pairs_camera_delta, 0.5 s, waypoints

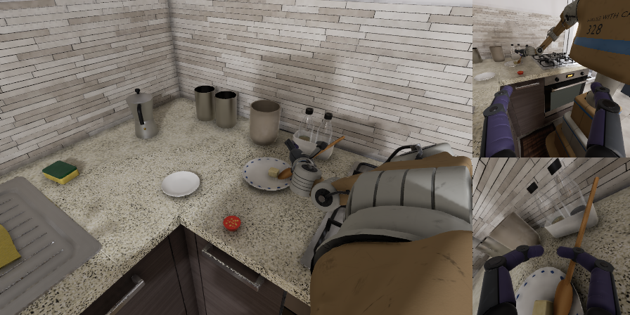R 215 -24 865, 17 -34 92, 72 68 12, 19, tips 0 -19 131, 0 16 130. L -310 268 235, 88 -16 45, 47 45 -76, 126, tips 0 75 146, 0 -74 147. Camera 566, 0 -81 -58

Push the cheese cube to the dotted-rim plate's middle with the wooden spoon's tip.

R: position x=+6 y=+19 z=-9 rotation rx=-24.3 ry=+6.9 rz=+7.7 grip=+9 thumb thumb_x=+0 thumb_y=-3 thumb_z=+0 index index_x=+0 index_y=+5 index_z=+0 | L: position x=+0 y=+0 z=+0 rotation rx=+0.1 ry=+0.0 rz=+0.0
